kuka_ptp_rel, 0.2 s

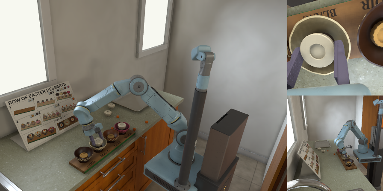R joints -34 42 16 84 -20 89 13, 401 392 80, -42 -5 -91, -11 99 0, 50. Torso joints 511. Base. Camera -422 1034 884, 56 -71 -43, -76 -64 7

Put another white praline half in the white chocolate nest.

PTP_REL {A1 0.49, A2 0.15, A3 0.92, A4 0.11, A5 -0.45, A6 -0.30, A7 0.64}
GRIP(47.8)
